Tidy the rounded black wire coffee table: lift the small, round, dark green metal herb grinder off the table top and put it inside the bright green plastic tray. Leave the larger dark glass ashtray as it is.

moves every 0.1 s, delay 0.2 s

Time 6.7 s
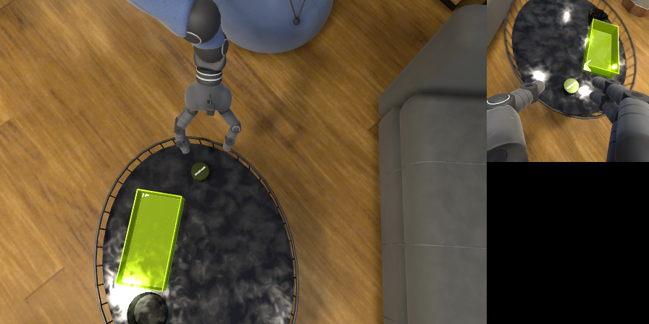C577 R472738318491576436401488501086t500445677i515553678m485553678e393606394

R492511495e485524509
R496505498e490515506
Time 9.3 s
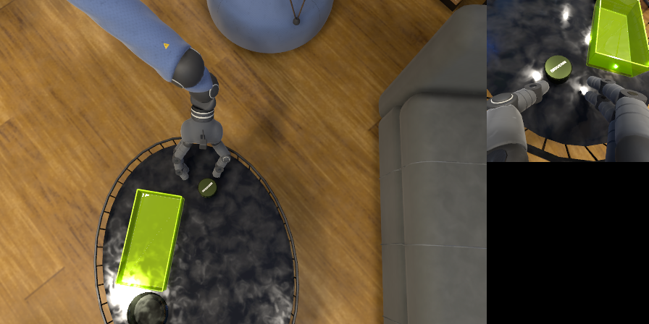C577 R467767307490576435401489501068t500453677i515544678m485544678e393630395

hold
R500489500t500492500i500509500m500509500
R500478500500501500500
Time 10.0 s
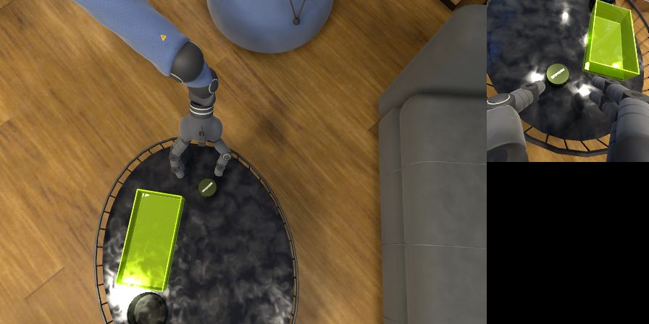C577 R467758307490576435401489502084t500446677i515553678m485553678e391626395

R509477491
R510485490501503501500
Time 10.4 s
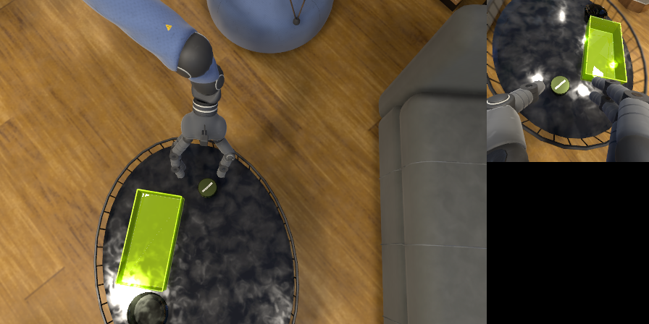C577 R470747303488576436401490507085t500446677i515553678m485553678e393620394

hold
hold
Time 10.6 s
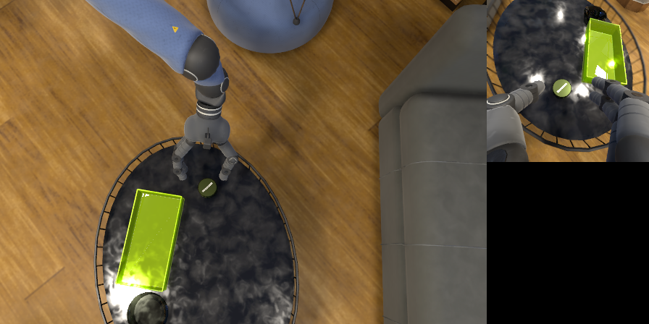C577 R471746302486576436401489508085t500446677i515553678m485553678e396619392

hold
R501508495t500505500i500495500m500495500
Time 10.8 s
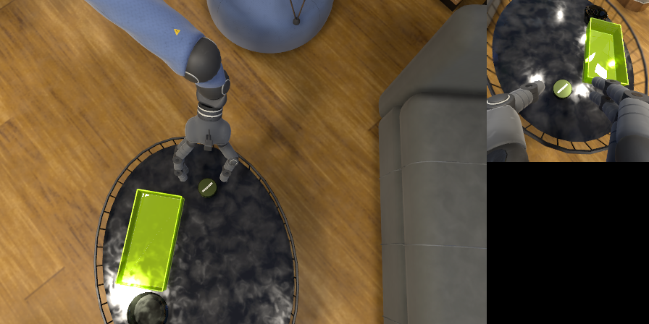C577 R471747301486576436401489508085t500446677i515553678m485553678e397620391

R502518489499500500500
R502526488t500505500i500495500m500495500
R502526489t500505500i500495500m500495500
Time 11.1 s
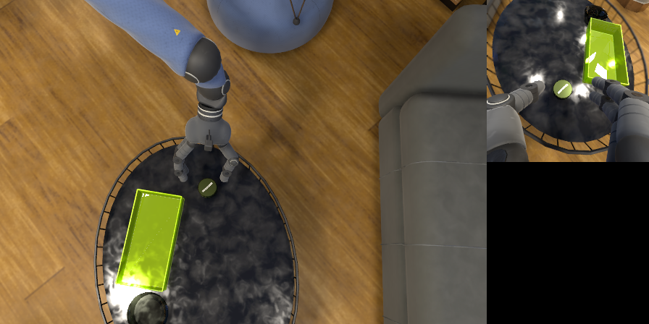C577 R471748300486576436401489508084t500446677i515552678m485552678e398621391

R502525492t500505500
R501522494499499500500t500502500
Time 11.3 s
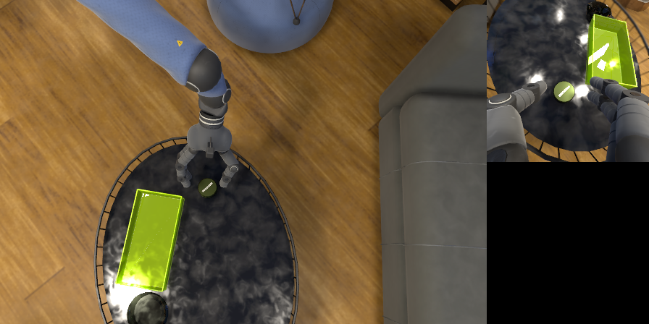C577 R472752298486576436401489508077t500450677i515549678m485549678e400625390

R501518497t500505499i500496499m500496499
R501514499t500499500i500499500m500499500
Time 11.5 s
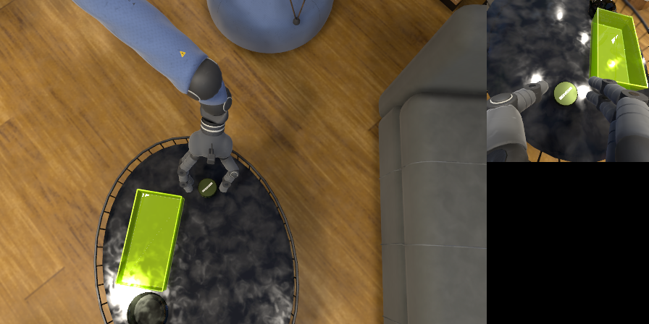C577 R472760295486576436401489508071t500453677i515546678m485546678e402628389

R501510500t500499500
R501507500
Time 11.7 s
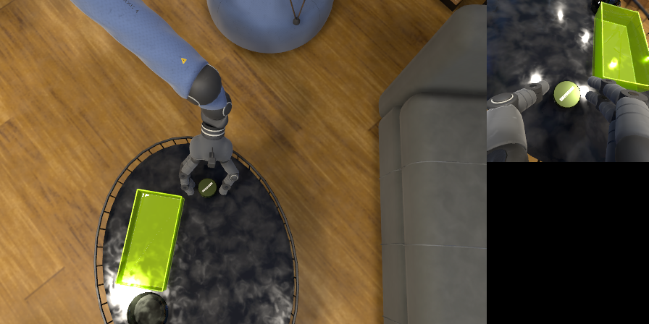C577 R472764295486575436401489508068t500454676i515545678m485545678e403631388

R500504501
hold
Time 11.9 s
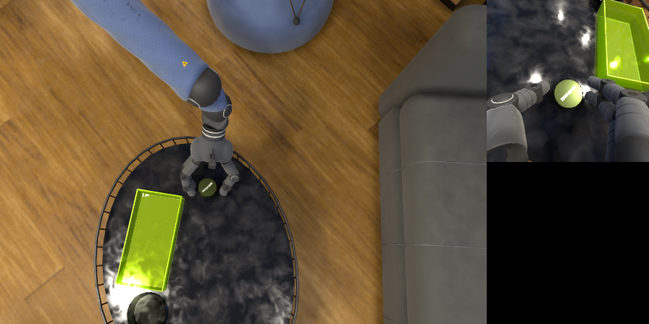C577 R472767294486575436401489508068t500454676i515544678m485544678e403633388

hold
R501498500
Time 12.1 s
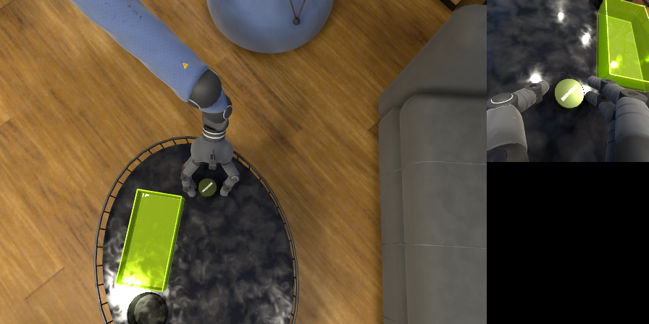C577 R472768294487575436401489508068t500454676i515545678m485545678e404633388

Rt500504500i500496500m500496500
R500498502t500512500i500488500m500488500
R498498504i500488500m500488500
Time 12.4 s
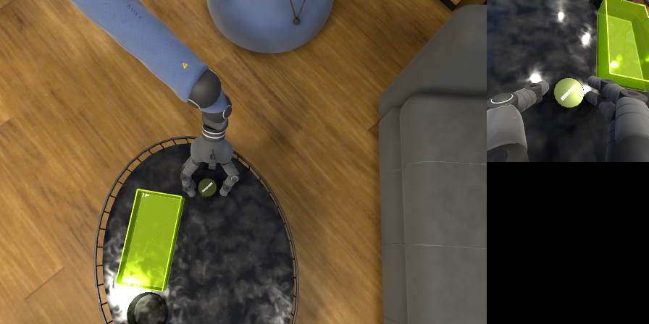C577 R472768294487575435401489508068t500454676i515545678m485545678e404633388

Rt500502500i500498500m500498500
R500497501t500508498i500495498m500494498
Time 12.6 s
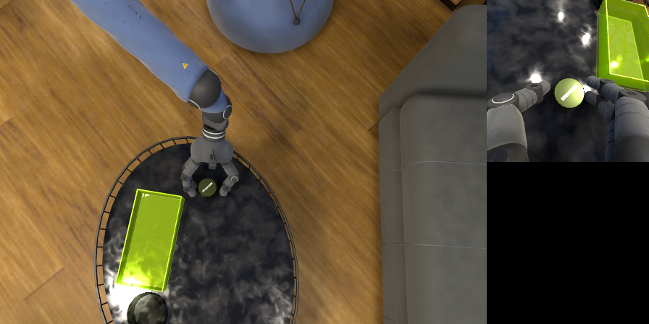C577 R472768294487575435401489508065t500456676i515543678m485543678e404633388

R500488499t500517496i500489497m500487497
R497478497500499500500t500522494i500484496m500483496
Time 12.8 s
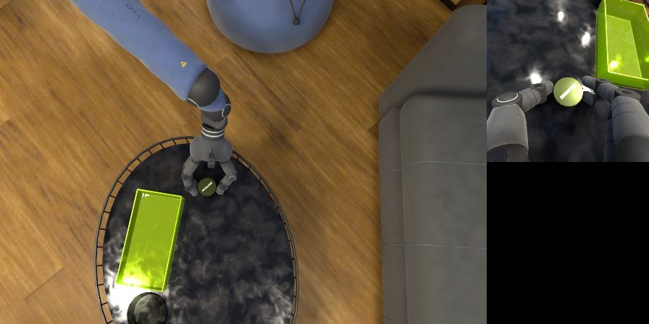C577 R471768295487575435401489508051t500462677i515535678m485537679e403633389

R492470491500496500500t500518495i500489498m500482496
R486467486500491500500t500518495i500492499m500477495
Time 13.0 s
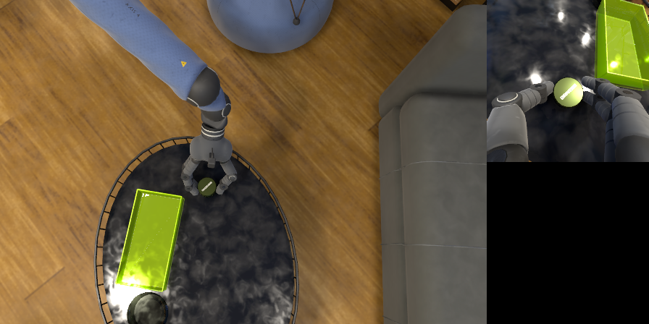C577 R471766295487575435401489508047t500465676i515531677m485537678e402632389

R480470480500486500500t500515496i500497500m500481496
R478475477500482500500t500511497i500503501m500483497
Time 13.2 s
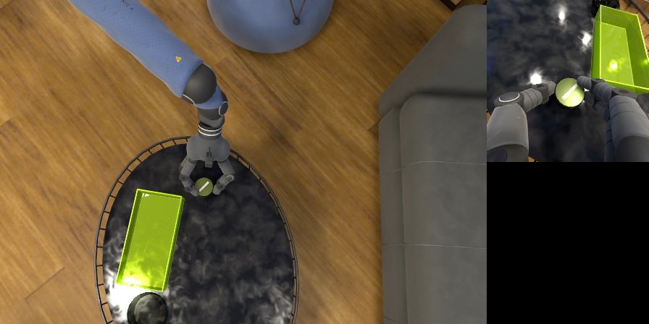C577 R470762294488575435401489506042t500467676i515525675m485538678e400628390

R476481475500481500500t500506499i500504501m500486497
R476485475500480500500t500503500i500505502m500488498e482485513
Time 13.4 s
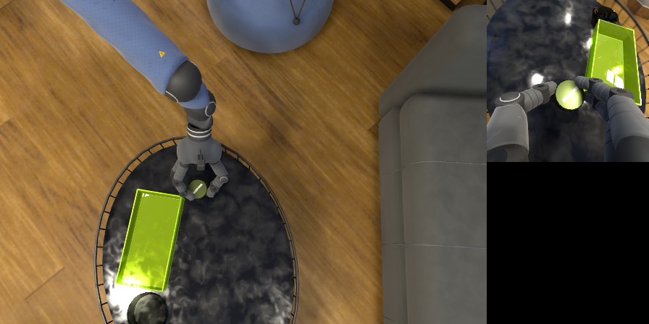C577 R466754289494575434401489496038t500469675i515521675m485538679e394622393

R476488475500480499500t500501500i500504501m500490498
R476491475500480499500t500502500m500495500
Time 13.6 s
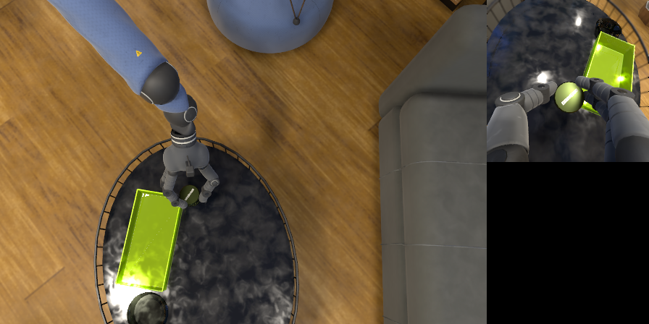C577 R461750284503575434402488482039t500469675i515523676m485538679e390618396

R476495474500480500500t500495501i500506501m500503501
R477497475499481500500
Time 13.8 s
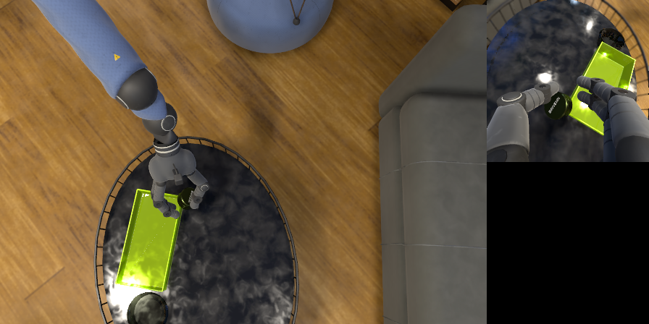C577 R457748279513576436406489468033t500472675i515526677m485528677e387615398

R485498484499488499500
hold
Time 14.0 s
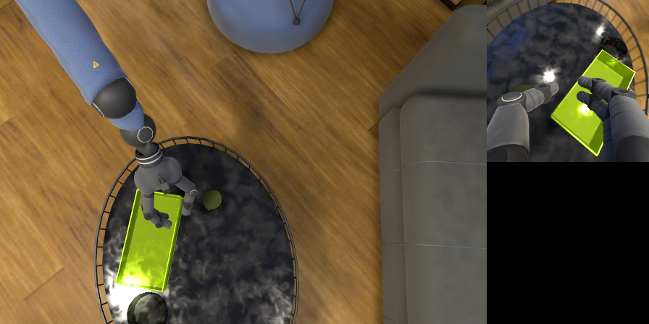C577 R452747273522576439412489455034t500471676i515528677m485528677e386615399

R500498500
hold
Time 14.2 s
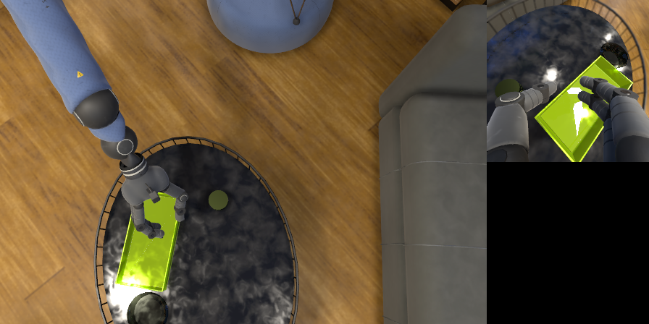C577 R448747269528576441417489446041t500468676i515531678m485531678e385616399

R503497503500501500500t500493500i500507500m500507500
R512493509500504500500t500485500i500515500m500515500
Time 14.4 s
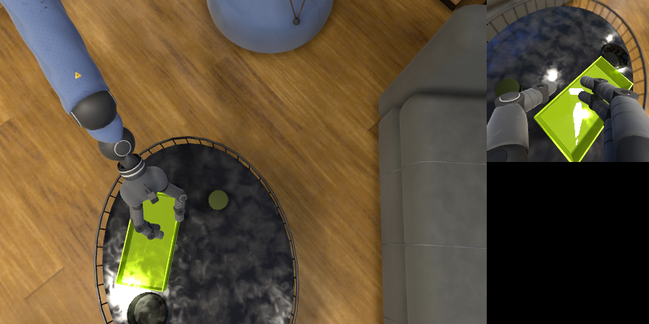C577 R448747269529575441417489446041t500467676i515531678m485531678e385616399

R521489516500507500500t500479500i500521500m500521500
R528487522500511501500
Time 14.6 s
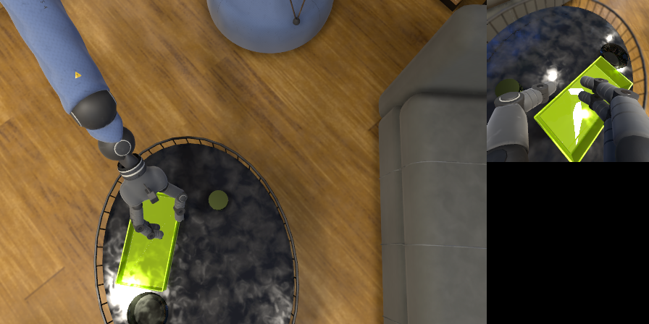C577 R448747269529575441417489446044t500466676i515533678m485532678e385616399

R532488525500515501500
R535491527500517500500
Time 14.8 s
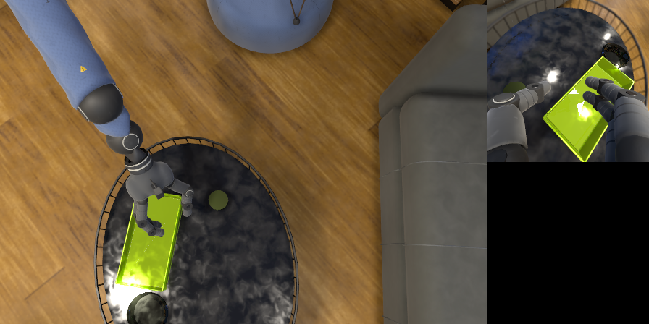C577 R452745272526575439414489450068t500454676i515544678m485544678e384614400

R536495527500517500500
R534499526501516501500
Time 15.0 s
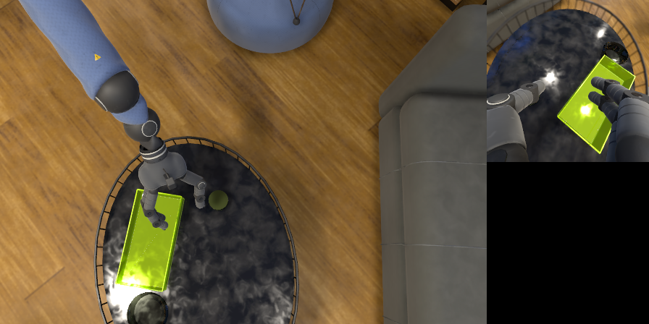C577 R458743277519575437409489460084t500446676i515552678m485552678e385612399

R531504523501513501500
R525509519500510501500
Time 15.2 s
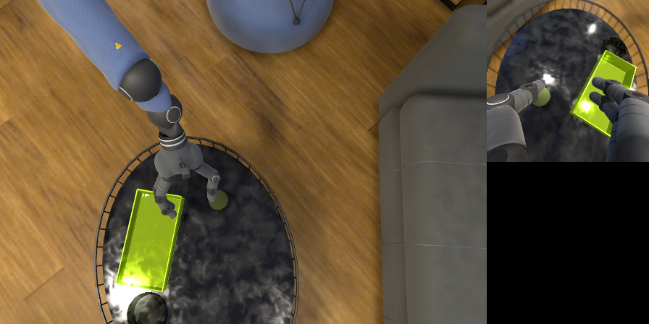C577 R465741283511575435405489471085t500445676i515553678m485553678e388612397

R519511514500507501500
R513509510
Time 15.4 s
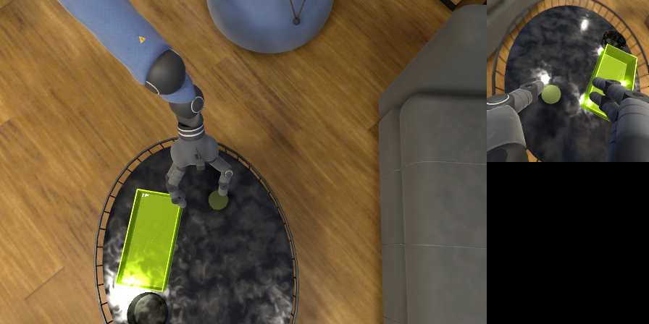C577 R472742288504575434402489481085t500445676i515553678m485553678e392613394

R507506506
R503503503500501500500
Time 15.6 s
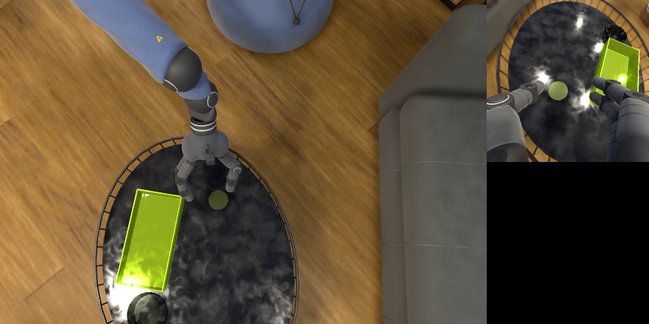C577 R476745291501575434402489486085t500445676i515553678m485553678e396615392

hold
hold
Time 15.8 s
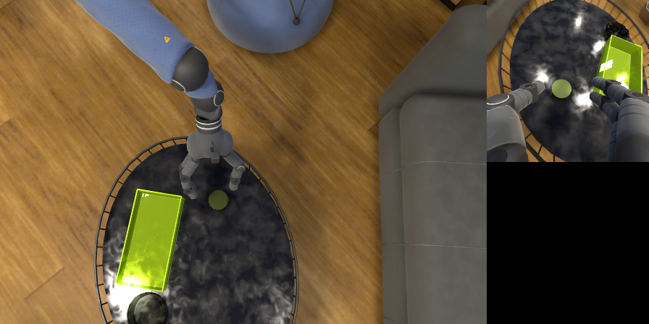C577 R477746292500575434402488487085t500445676i515553678m485553678e397616391

hold
hold
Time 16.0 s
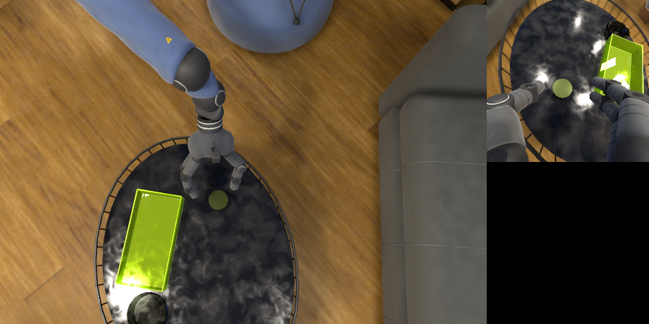C577 R478747292500575434401489488085t500445676i515553678m485553678e398617391

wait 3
R501511494t500506500i500495500m500495500e508507495
R503523488500499500500
R505530487i500495500m500495500
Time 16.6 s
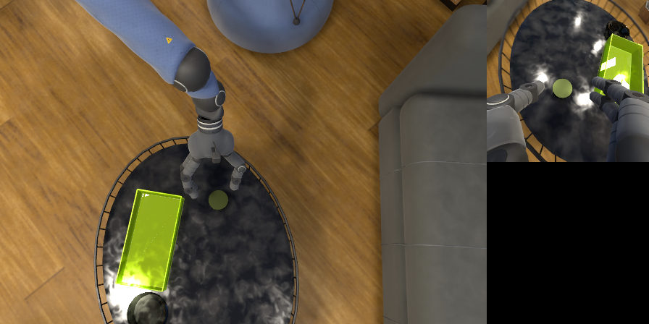C577 R478747292500575434401489488085t500445676i515553678m485553678e398617391

R504528489t500504500i500495500m500495500
R503526493500500500500t500505500
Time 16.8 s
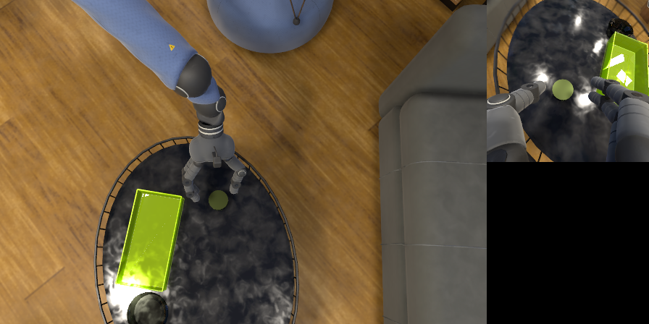C577 R478750291500575434401489488081t500448676i515551678m485551678e401619389

R502521496t500503500
R500516499t500505500i500496500m500496500
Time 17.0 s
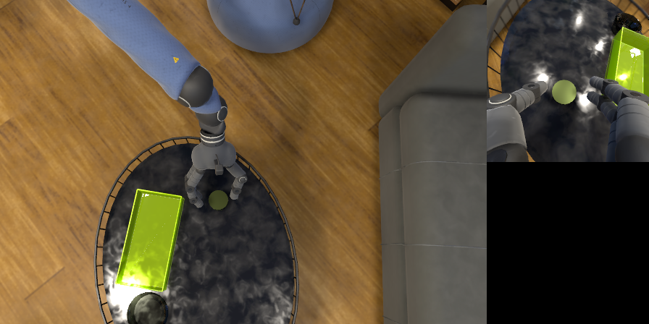C577 R479759287500576435402489487074t500451676i515548678m485548678e403624388

R501510500t500499500i500499500m500499500
R501504500t500499500
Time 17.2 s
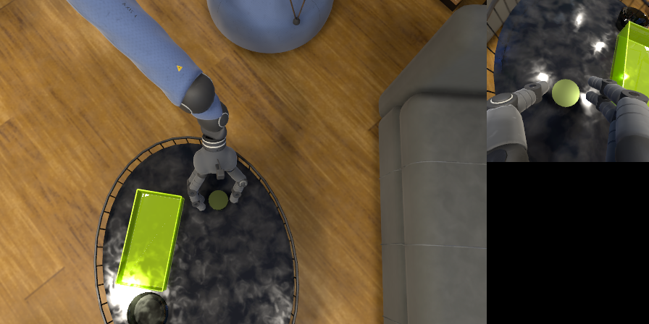C577 R479764286500576435402489487069t500454676i515546678m485545678e405627387

R500501501m500501500
hold
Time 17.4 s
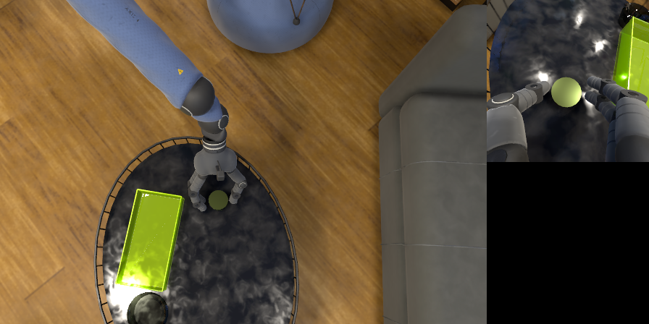C577 R479766286500576435402489487066t500455676i515544678m485544678e406629387

hold
hold
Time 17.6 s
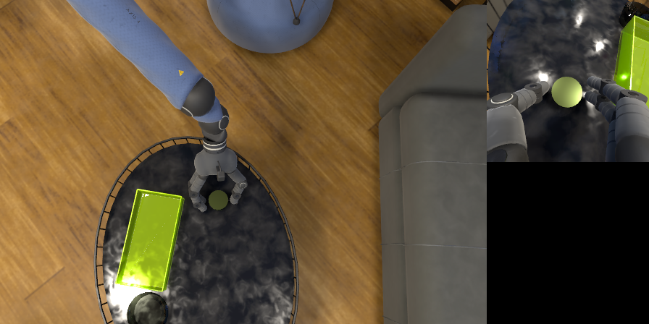C577 R479767286500576435402489487068t500454676i515545678m485544678e406629387

R501498500
R502498500
R502498500
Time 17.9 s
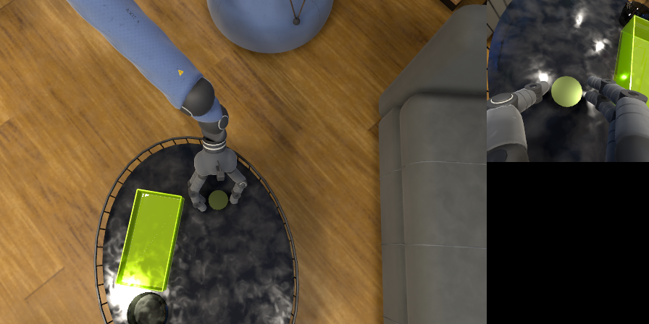C577 R479767286500576435402489487068t500454676i515545678m485544678e406629387

hold
hold
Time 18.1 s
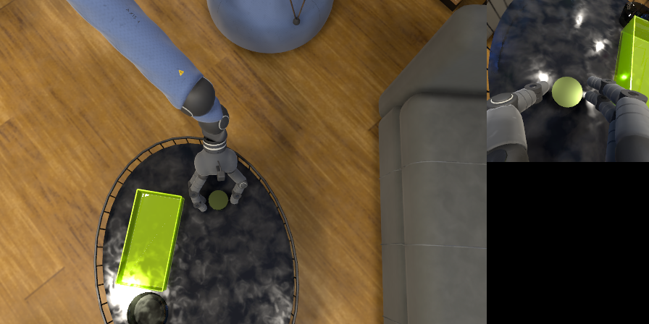C577 R479767286500576435402489487068t500454676i515545678m485544678e406629387

Rt500508500i500492500m500492500
Rt500512500i500488500m500488500
Rt500512500i500488500m500488500
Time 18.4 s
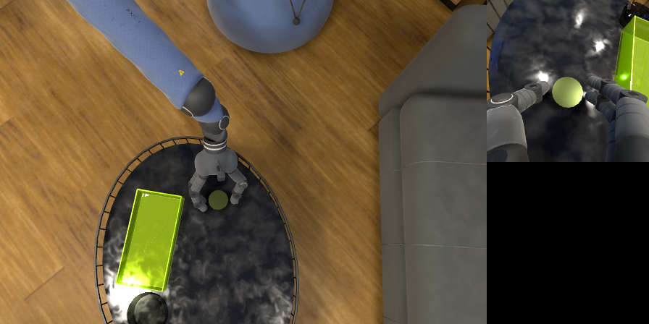C577 R479767286500576435402489487068t500454676i515545678m485544678e406629387

Rt500505499i500496499m500496499
Rt500511497i500493498m500492498
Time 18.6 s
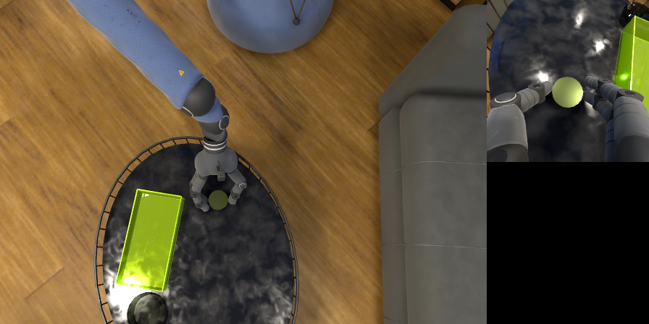C577 R479767286500576435402489487052t500462676i515537678m485537678e406629387

Rt500519494i500489497m500485496
hold
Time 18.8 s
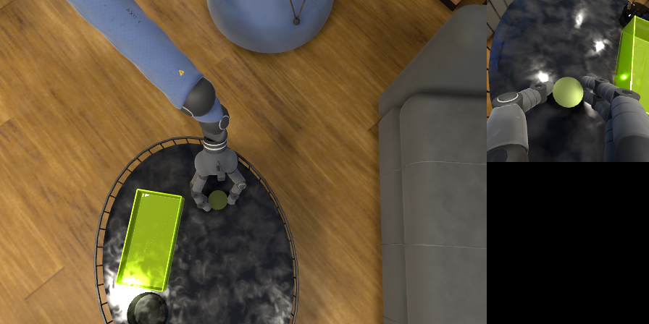C577 R479767286500576435402489487049t500463676i515533677m485537678e406629387

R501497500t500518495i500490498m500480496
R500491500t500515496i500494499
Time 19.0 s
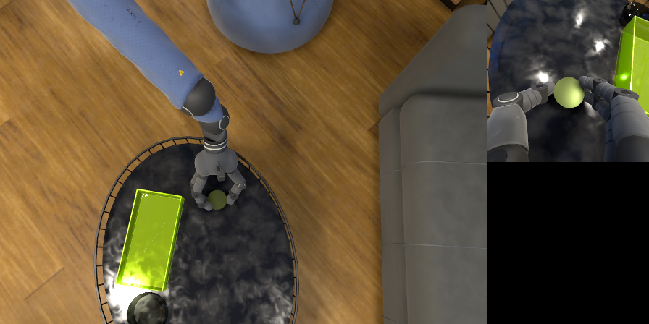C577 R479767286500576435402489487043t500467675i515527676m485538678e406629387

R498482499t500514497i500496499m500481496
R493474496500498500500t500512498i500497500m500484497
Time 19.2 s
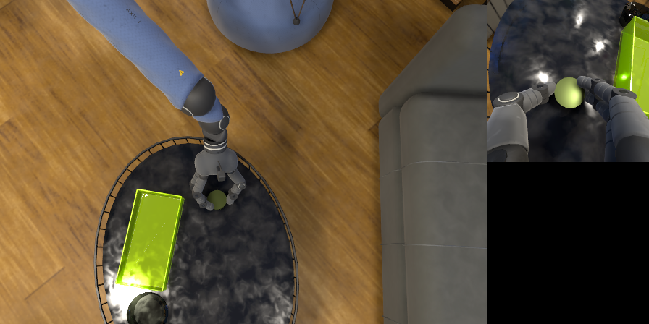C577 R479766286500576435402489487041t500468675i515525676m485538678e406629387

R487468491500495500500t500511498i500499500m500485497
R477467486500490500500t500509498m500486498
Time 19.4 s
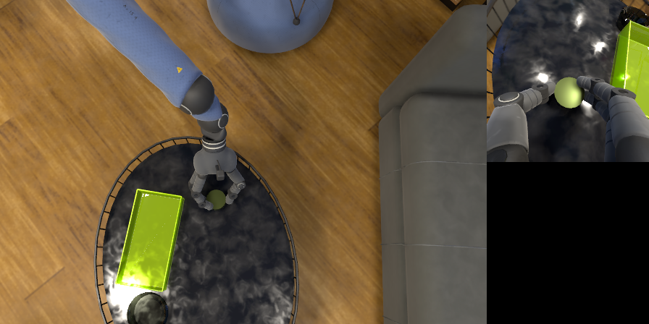C577 R479762285500576435402489487042t500467676i515525676m485538678e405627387

R468470480500485500500t500508498i500501500m500487498
R462476476500482500500t500506498i500502500m500488498
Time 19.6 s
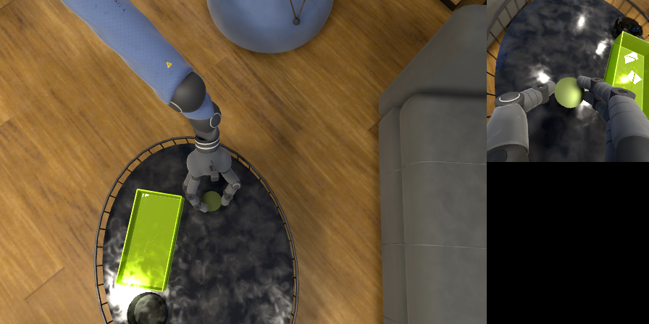C577 R475756283503576435402489482042t500467676i515525676m485538678e402623389

R462482475500481500500t500505499i500502500m500489498
R462489475500481499500t500504499i500503500
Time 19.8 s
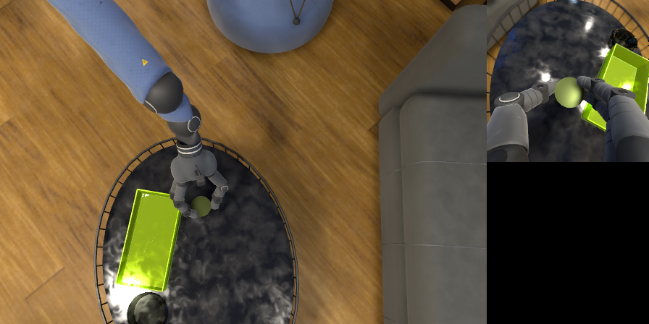C577 R468750278511576435405488470042t500467676i515525676m485538679e396618392

R461492475500481499500t500505499m500487498
R462497476500481500500t500506498i500501500e501502499
